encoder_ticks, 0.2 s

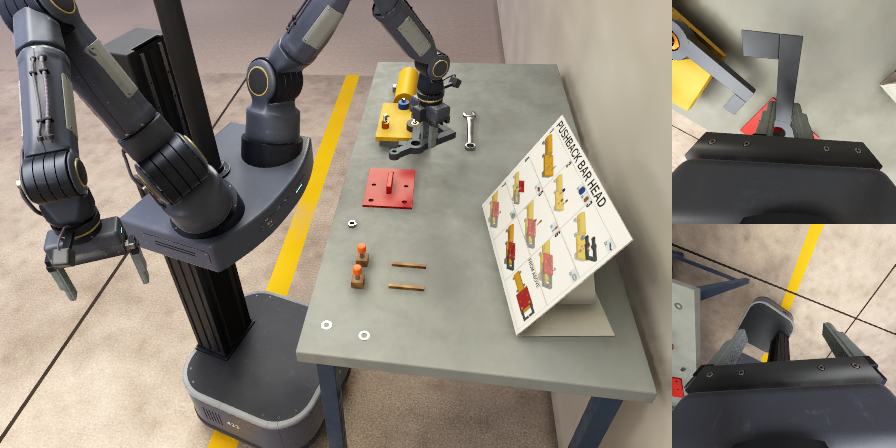R joints 26 -27 -35 126 -29 61 0, 98 -450 1075, 0 0 -100, -76 -65 0, 110. L joints -12 41 -53 106 24 37 6, 407 388 927, 1 0 -100, 82 -58 1, 23. Torso joints 591. Base. Camera 750 -823 1712, -36 67 -65, 90 42 -7
2343,1739,1644,3482,1720,2744,2044,110,1911,2514,1445,3255,2325,2473,2121,23,591,0,0,2048

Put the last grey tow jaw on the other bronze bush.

2343,1740,1644,3482,1720,2743,2044,110,1960,2438,1487,3290,2219,2459,1905,0,592,0,0,2048
